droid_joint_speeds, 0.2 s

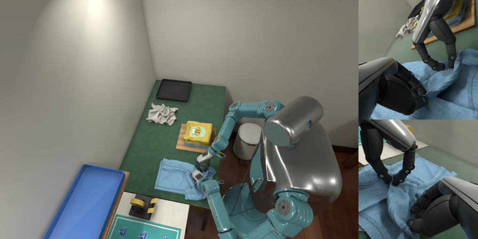R joints 44 39 -72 120 17 -58 79, 414 -40 21, -7 40 -91, 99 16 0, 11, tips 15 34 124, 21 60 126, 4 60 125. L joints 39 31 -55 116 33 -65 17, 439 43 45, 6 -6 -100, -68 73 -8, 0, tips 15 -41 123, 21 -56 125, 4 -55 124. Torso joints 282. Base. Camera 413 486 1195, 15 -60 -78, -98 -17 -5

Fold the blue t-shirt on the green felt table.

[-0.01, -0.01, 0.00, -0.03, -0.01, 0.02, 0.00, 0.86, 0.000, 0.000, 0.000, 0.000, 0.000, 0.000, 0.000, 0.000, 0.000, -0.03, 0.10, 0.03, 0.04, 0.02, 0.11, -0.07, 1.00, 0.000, 0.000, 0.000, 0.000, 0.000, 0.000, 0.000, 0.000, 0.000, 0.000, 0.000, 0.000, 0.00]
